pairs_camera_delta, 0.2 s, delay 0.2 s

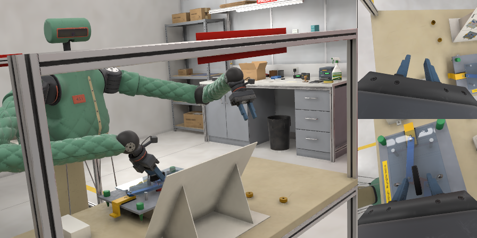R -87 226 1587, 49 68 55, 69 8 -72, 48. L 316 -11 1778, 30 89 -33, -90 15 -40, 36. Base. Camera 616, -8 -98 -18

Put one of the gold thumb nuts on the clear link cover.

R: position x=+0 y=-23 z=-4 rotation rx=-0.5 ry=-0.5 rz=+0.4 | L: position x=-1 y=-1 z=+0 rotation rx=-0.1 ry=+0.0 rz=+0.0 | base forward=+0 left=+0 turn_left=+0.0
